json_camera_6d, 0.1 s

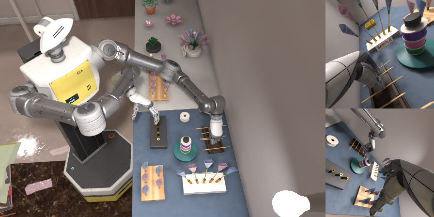R -89 52 1371, -2 90 44, 97 12 -19, 104, tips 9 -10 133, 25 112 135, 7 113 135, -11 113 131. L 275 176 1550, -2 56 83, -9 -83 55, 0, tips 18 -43 122, 19 -59 124, 7 -47 74, -11 -45 66. Base. Camera 1397, -3 -61 -79
{"right": {"position": [-0.089, 0.052, 1.371], "rotation": [0.224, -0.426, 0.877, 0.974, 0.118, -0.192], "gripper": 0.104, "thumb": [0.009, -0.010, 0.133], "index": [0.025, 0.112, 0.135], "middle": [0.007, 0.113, 0.135], "ring": [-0.011, 0.113, 0.131]}, "left": {"position": [0.275, 0.176, 1.550], "rotation": [-0.996, 0.061, -0.067, -0.088, -0.829, 0.552], "gripper": 0.000, "thumb": [0.018, -0.043, 0.122], "index": [0.019, -0.059, 0.124], "middle": [0.007, -0.047, 0.074], "ring": [-0.011, -0.045, 0.066]}, "base": [0.000, 0.000, 0.000]}

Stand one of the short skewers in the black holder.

{"right": {"position": [-0.089, 0.052, 1.371], "rotation": [0.224, -0.425, 0.877, 0.974, 0.118, -0.192], "gripper": 0.104, "thumb": [0.009, -0.010, 0.133], "index": [0.025, 0.112, 0.135], "middle": [0.007, 0.113, 0.135], "ring": [-0.011, 0.113, 0.131]}, "left": {"position": [0.242, 0.156, 1.557], "rotation": [-0.992, -0.075, -0.102, 0.009, -0.843, 0.538], "gripper": 0.000, "thumb": [0.018, -0.046, 0.121], "index": [0.019, -0.057, 0.123], "middle": [0.007, -0.047, 0.074], "ring": [-0.011, -0.045, 0.065]}, "base": [0.000, 0.000, 0.000]}
